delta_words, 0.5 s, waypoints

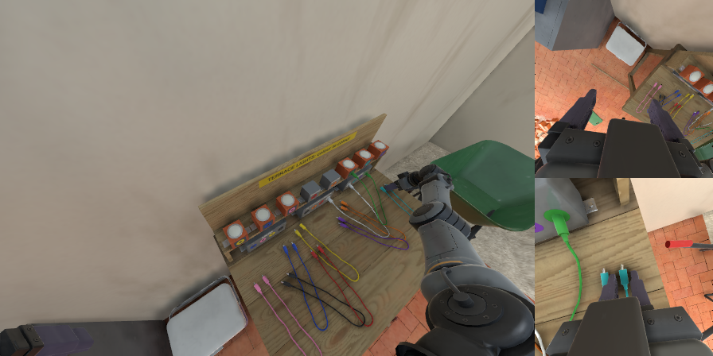R 640 758 535, -17 92 36, 90 1 43, 25. L -265 301 -67, 0 100 1, 53 0 85, 94. Base. Camera 779, 0 79 62, 100 0 0

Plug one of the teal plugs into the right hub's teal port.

R down 6 tipaway 0 close 25 L right 1 B500500500
